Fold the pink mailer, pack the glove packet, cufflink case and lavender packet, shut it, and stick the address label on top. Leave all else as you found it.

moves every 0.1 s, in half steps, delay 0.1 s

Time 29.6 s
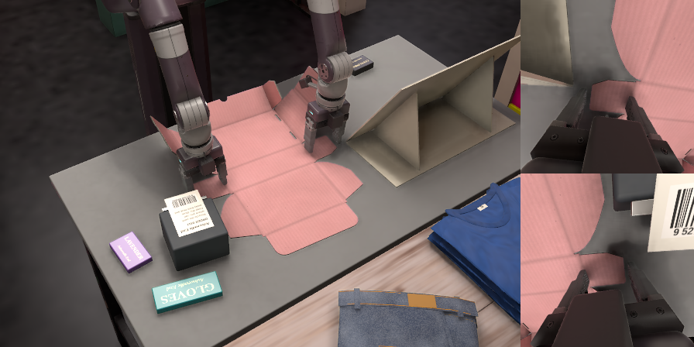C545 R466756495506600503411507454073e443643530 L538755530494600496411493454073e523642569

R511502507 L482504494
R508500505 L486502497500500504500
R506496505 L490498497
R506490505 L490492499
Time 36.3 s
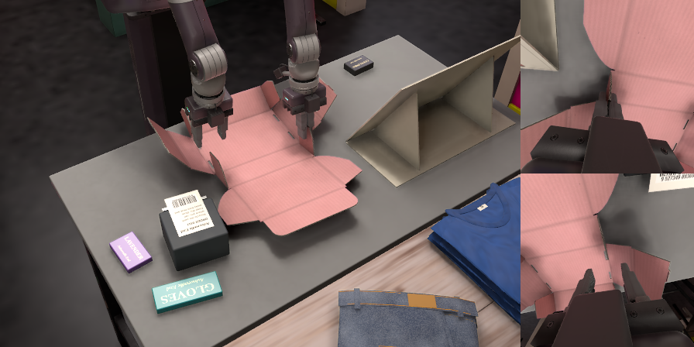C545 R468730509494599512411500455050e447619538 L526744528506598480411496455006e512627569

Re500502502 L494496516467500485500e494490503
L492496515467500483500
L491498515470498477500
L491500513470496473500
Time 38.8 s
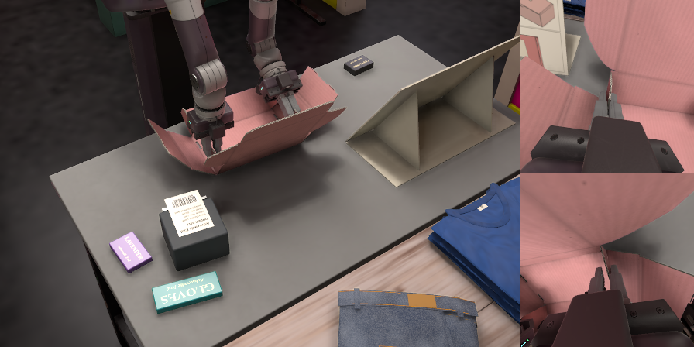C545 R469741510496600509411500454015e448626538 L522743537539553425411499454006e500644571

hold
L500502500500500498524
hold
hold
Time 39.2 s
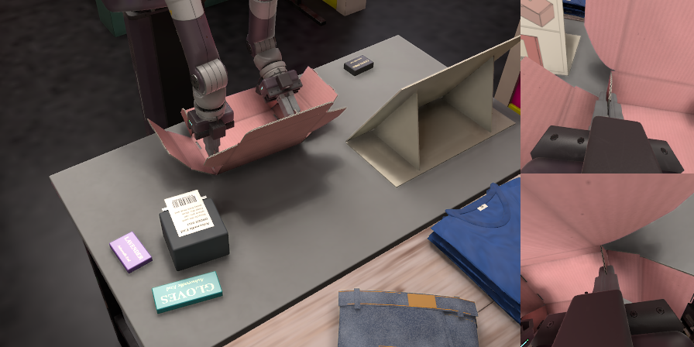C545 R469741510495600509412500453002e448627538 L522744537539553425411500454030e500645571

hold
L500494502
L495470510
R500500504 L492442515
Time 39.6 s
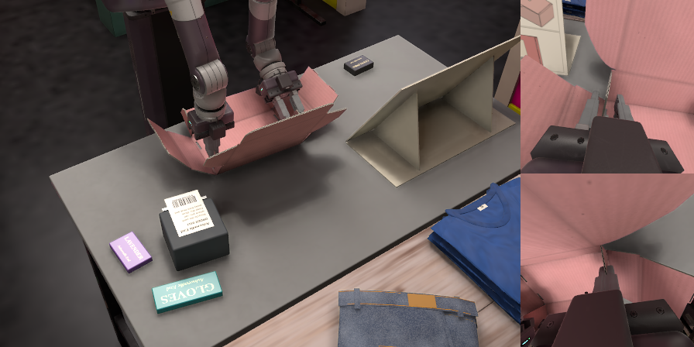C545 R469741510495599509411500454002e448627537 L522743537539553425411500454030e500642571

R497502508490500495500 L490430519
R495504512485500492500 L490434519502502500508
R492506515483500492500 L486458523515520495500
R492506515483500492500 L481482528531540491508
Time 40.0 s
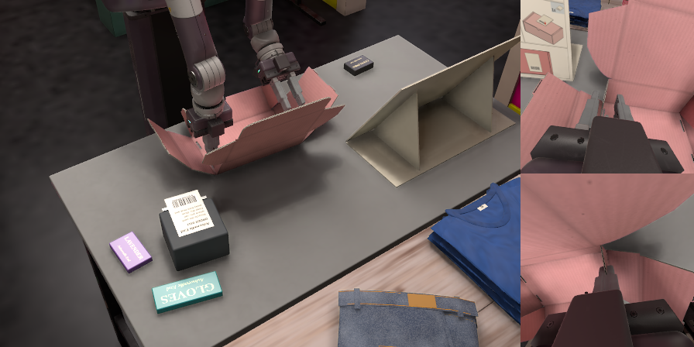C545 R468741511499600502411500454002e448623540 L519729541537555425410501457038e500628573

R494508516485498491500 L479494530537552488500
R494510516487498489500 L479496532539554488509
R492512515489498489500 L478496536539554488500
R492514515491498489500 L480496538539552490508
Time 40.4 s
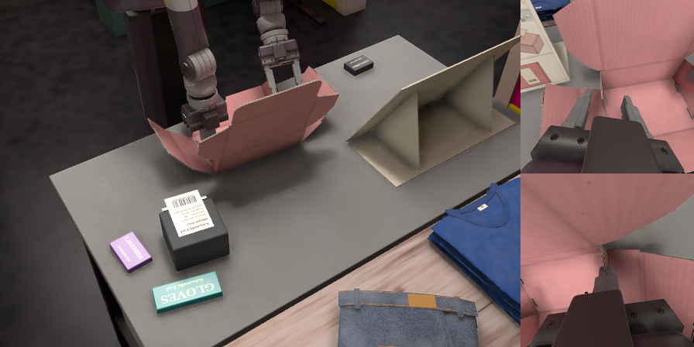C545 R467742513506599490412501453002e447621542 L515728546519570431402516489055e507619577

R492518517493498491500 L480496538539552490500
R492520519494500495500 L482496538539552488509
R494522522498500498500 L482494538542552484500
R494524522500500500500 L484494539544550482508
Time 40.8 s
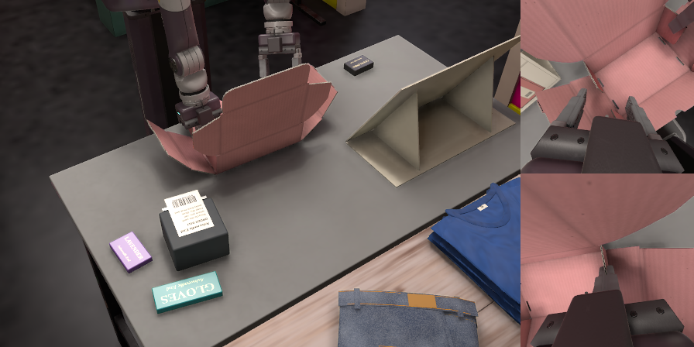C545 R466744515515596478412503452002e445621543 L511727556502588452410522537072e510606582

R496524520499502508500 L484494539546550480500
R496520518501502514500 L486492539544548480508
R497518514 L486492537539548488500
R493518511507498509500 L487498535536546497503
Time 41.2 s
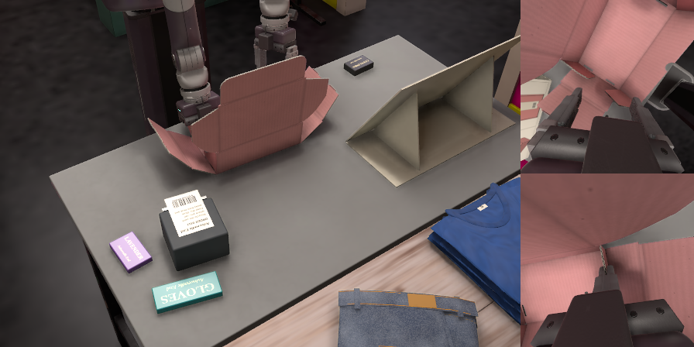C545 R466744516512595472411498454002e449622545 L508726564503598481432516572088e503600583

R493518511 L491514529528538501500
L496526520520528502500e501526488
L497520512510514503500e501520492
L500506504504504502500
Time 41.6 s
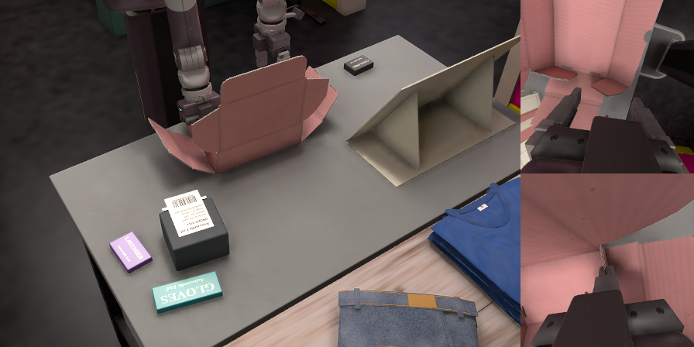C545 R466744516512595472411498455002e449622545 L506730569500600500453500588091e503604580

L500498500
hold
hold
hold
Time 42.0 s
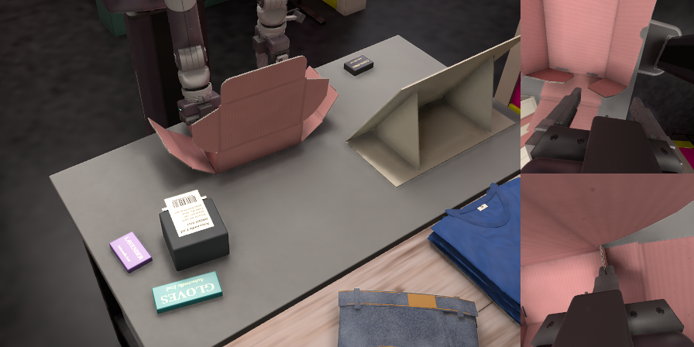C545 R466744516512595472411498455002e449622545 L506730569500600500454500589091e503604580

hold
L502498500
L504498498
hold
hold
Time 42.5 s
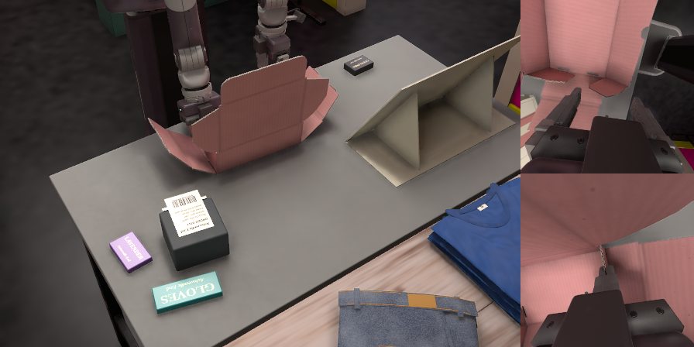C545 R466744516512595472411498455002e449622545 L506729569500600500453500588091e504603581

hold
L502524502
L502548504
L504542500
L505522494
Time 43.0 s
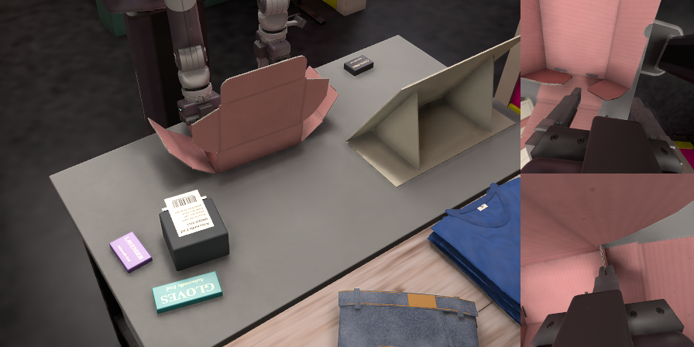C545 R466744516512595472411498455002e449622545 L507735569500600501454499589091e504608578

L509508485498500500500
L514502475
L517496467498502498500
L520492464496500498500
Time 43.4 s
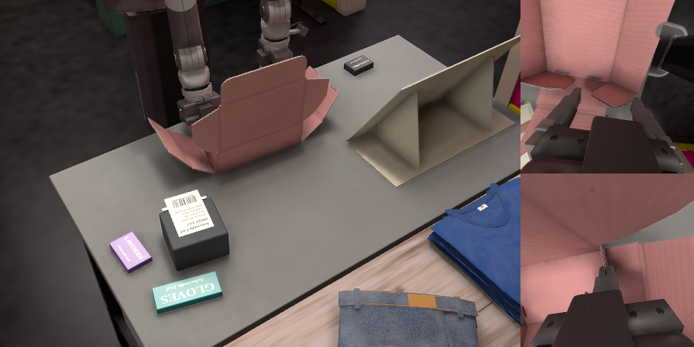C545 R466744516512595472411498455002e449622545 L509738566500600500454500589091e506612577

L522494460
L522498456494500499496
L522504456492500497500
L520510462494500495500
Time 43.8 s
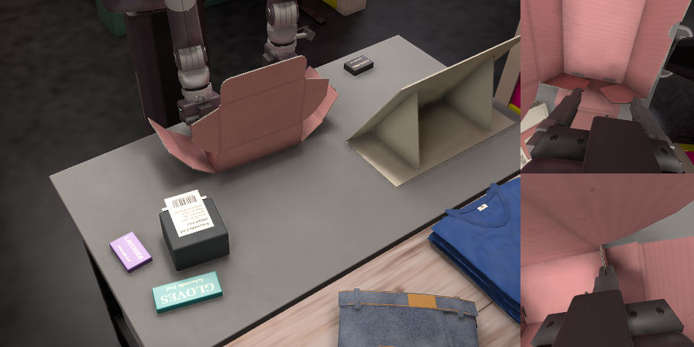C545 R466744516512595472411498455002e449622545 L513736557501600498454502589088e508612576

L515512473498500498500
L507512487502500500500
L505512492502500502500
L502512496502500502497
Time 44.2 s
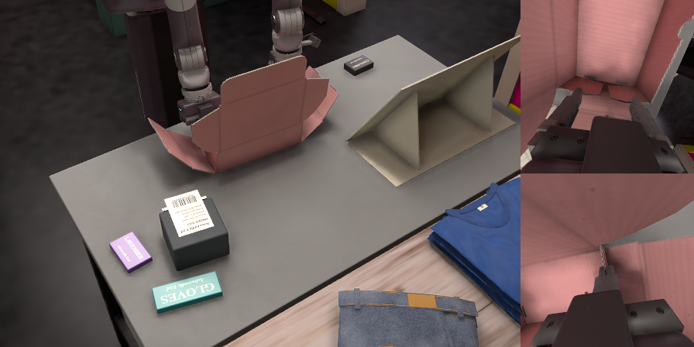C545 R466744516512595472411498455002e449622545 L516737552501600499454501589088e509614574

L502510498500500500497
hold
hold
hold
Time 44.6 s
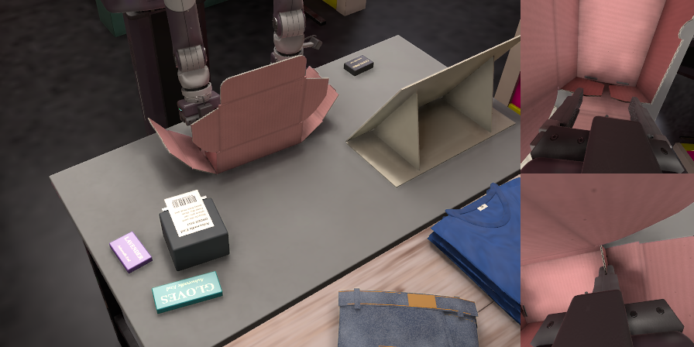C545 R466745517513595472411498454002e449622545 L516738551501600499454501589084e509615574

hold
R491518509507496507528
R493516509508496505500 L502508500502500502496
R495506506510496499500 L500510500
R498482502511496493500e474484500 L500510500500498500494
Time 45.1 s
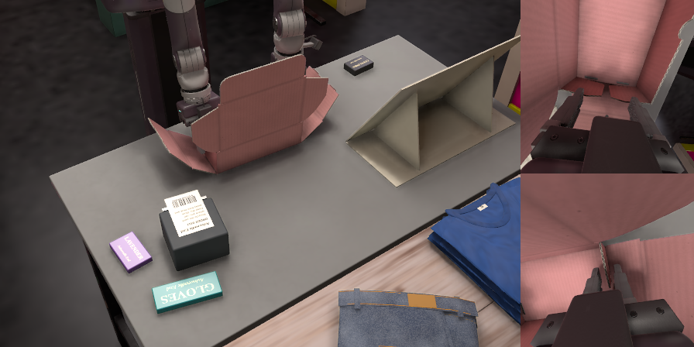C545 R466746518513596475412500453030e447623545 L516738551500600500454500589080e509615574

R494452501e475458508 L498512502
R490430499504500500504 L498512502502500500495
R480434496504500504500
R463450492507500509509 L496512502500500500494
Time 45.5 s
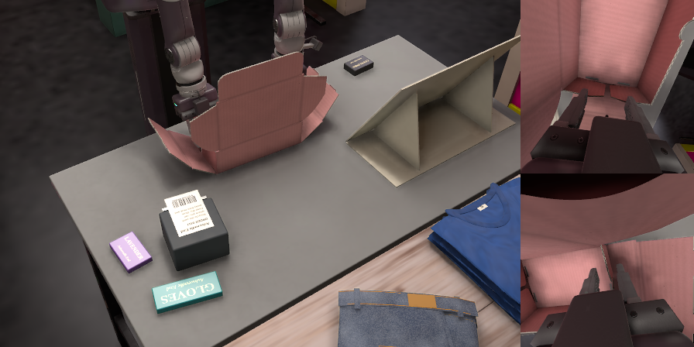C545 R464735517516597480412504452034e442612547 L516738550500600500454500589068e509615573

R431456485515502515500
R404456479522502518507
R390460473525502516500
R390468469521502514500
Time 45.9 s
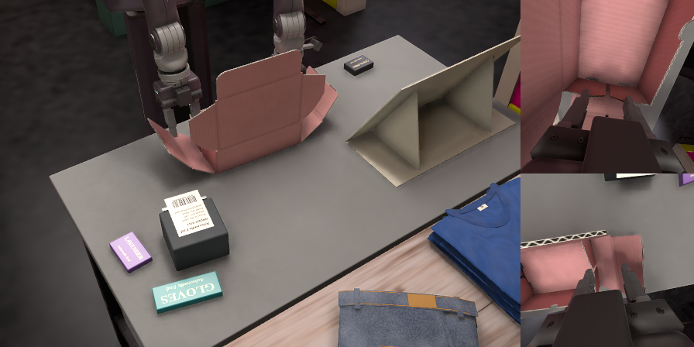C545 R448726514505599491412501453050e431604543 L516738550501600499454501589062e509615573

R399482464513502509500
R415500464506500505500 L498512504
R442516474
R467530485500500502500
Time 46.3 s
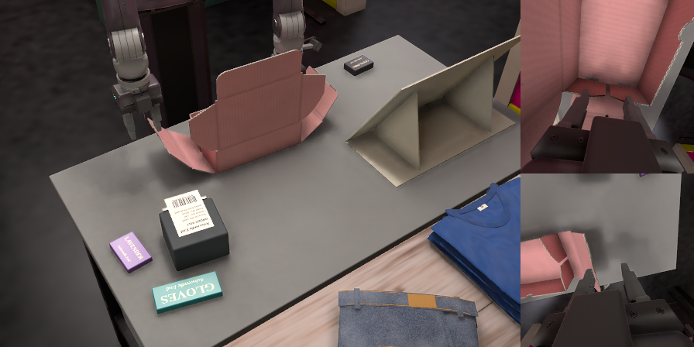C545 R428724507501600500411501453050e420605537 L516738550501600499454501589062e509615573

R490548495
R504556502
R506538505
hold
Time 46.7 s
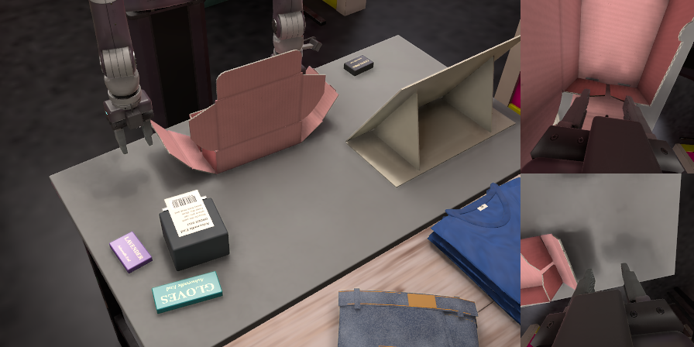C545 R426733506500600500411500453050e420612534 L516738550501600499454501589062e509615573

hold
hold
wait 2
R502500500
hold
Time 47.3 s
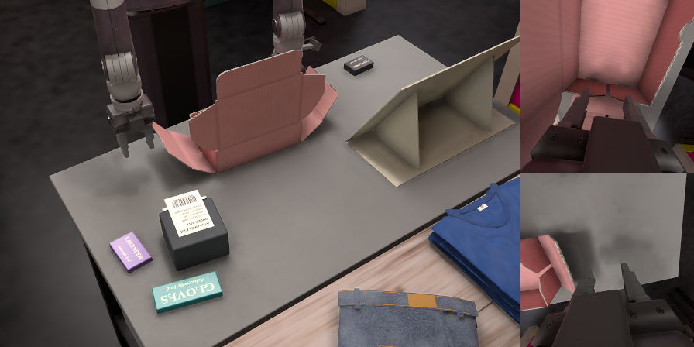C545 R427735506500600500411500453050e420614533 L516738550501600499454501589062e509615573

R502498500
hold
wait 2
R525486514
R550470527
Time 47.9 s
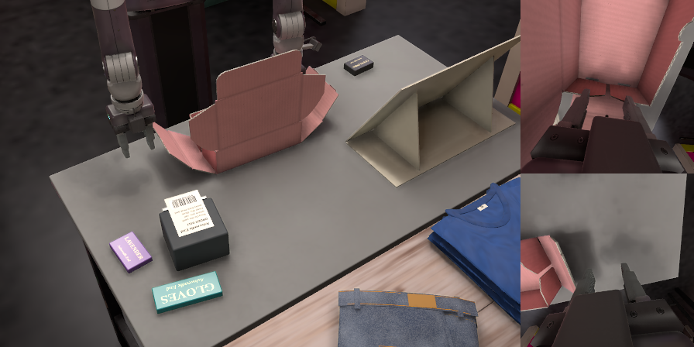C545 R427734506500600500411500454050e420613533 L516738550501600499454501589062e509615573

R561464532
R561464534e523484514 Le497516510
R561470534
R563474536
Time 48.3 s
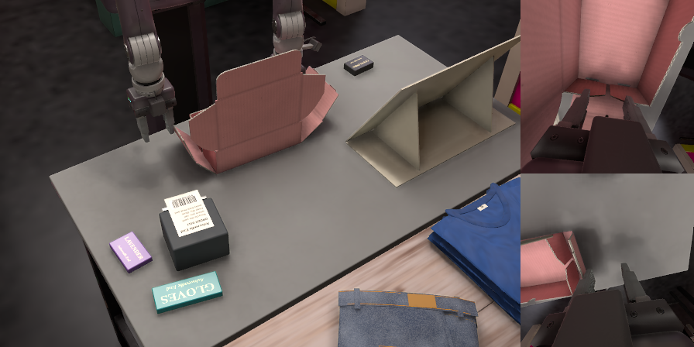C545 R441726513500600500411499454050e430606541 L516738550501600499454501589062e508616575

R565482534
R565490534502500498500
R555494529
R546500524
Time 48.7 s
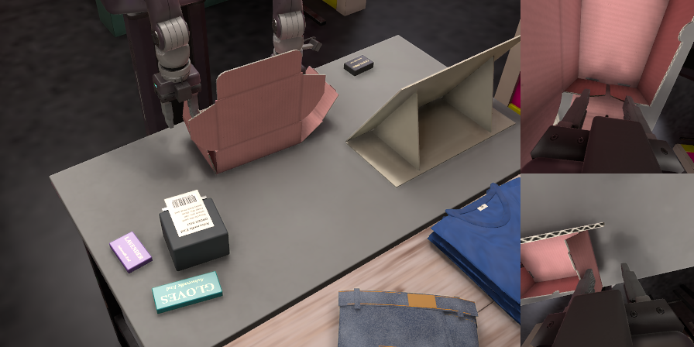C545 R453724520500600500411500454050e436604545 L516738550501600499454501589062e508616575

R540508522
R536518520
R533528517
R529536517
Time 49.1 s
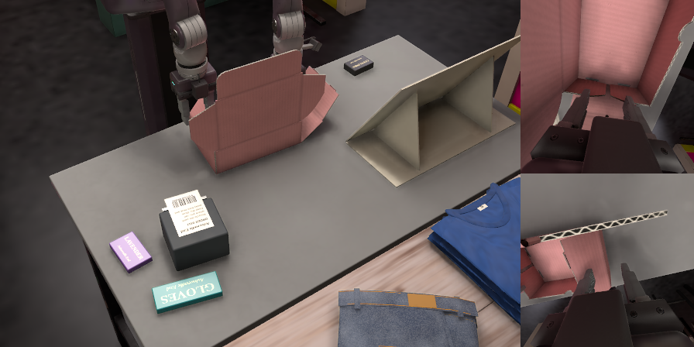C545 R462727524500600500411500454050e442606548 L516738550501600499454501589062e508616575

R523542512
R513548507500500500506
R502548500494500495500
R494548495489500491500
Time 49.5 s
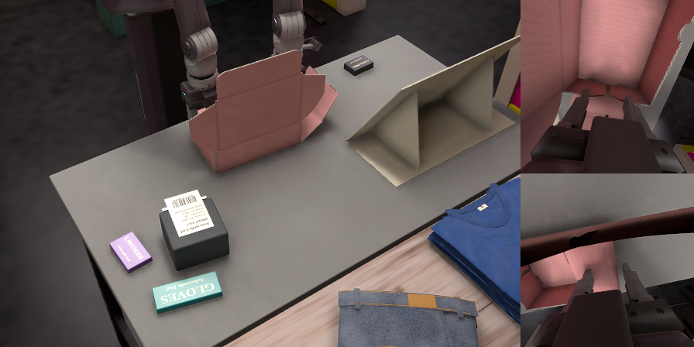C545 R466736526500600500411500454056e448613547 L516738550501600499454501589062e508616575

R495546489483500486500
R499544486478498482494
R502534484474498479500
R502526484472498479491
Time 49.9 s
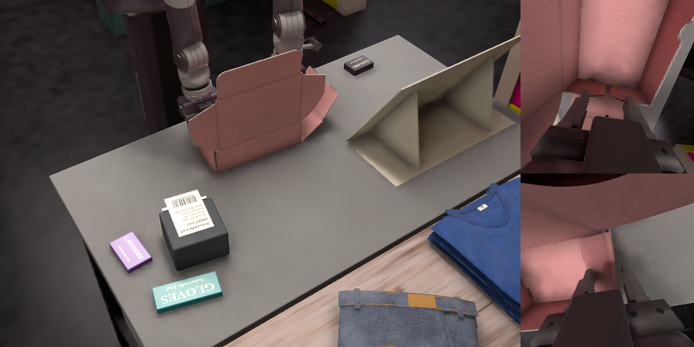C545 R465747523514598484412505453050e447622545 L516738550501600499454501589062e508616575

R501518486467502485500
R499512486463504492491
R495508487464502501500
R493506489471500507477
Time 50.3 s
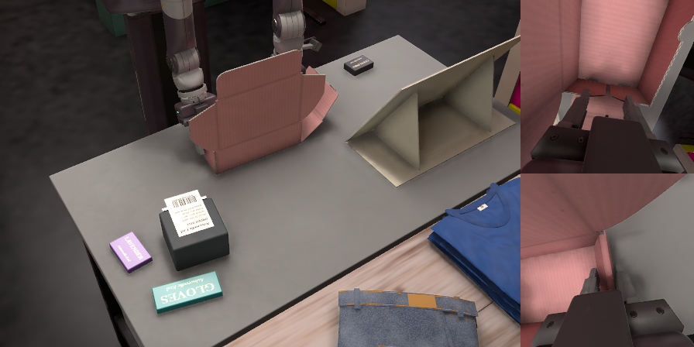C545 R466749520521589460412499453033e450629548 L516738550501600499454501589062e508616575

R493506493483500506500
R502500500504500500500 L500500498500500500500
hold
hold
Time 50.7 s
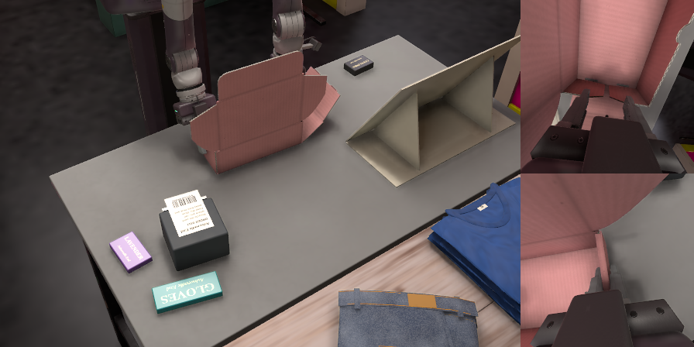C545 R466749519521588458412499453013e450629548 L516738550500600499454501589062e508615575

hold
L498502504
R500502504500500502490
R498508502498500502500 L498504504
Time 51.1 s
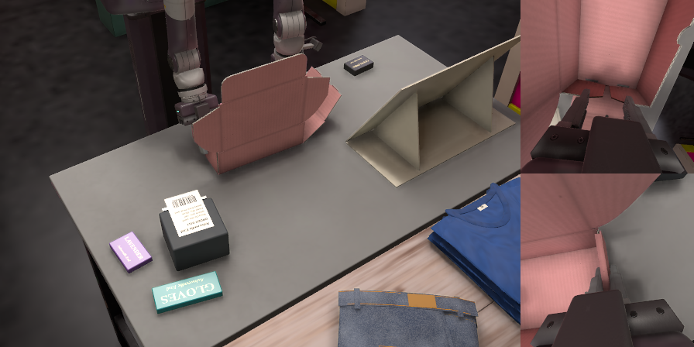C545 R466749519521588458412498453013e450629548 L516738550500600499454501589062e508615575

R496514502496500504508 L500506504
R496522500493500505500 L500508504
R494528499491500505500 L500510504
R494532499495500506508 L498512504502500500500
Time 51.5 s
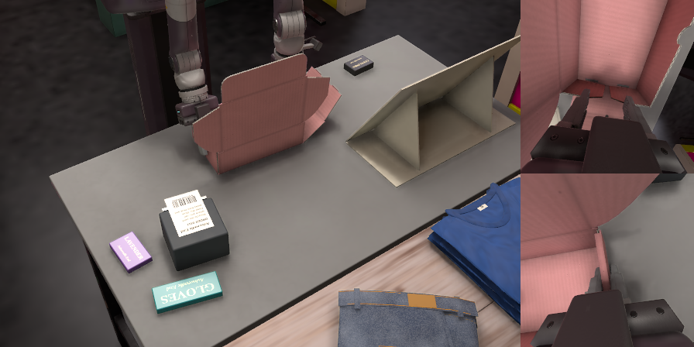C545 R466750519520587455412496453015e451630548 L516738550500600499454501589062e508616575

R492534499495502506500 L498514504
hold
R494520499498500504510
R496518500498500504505
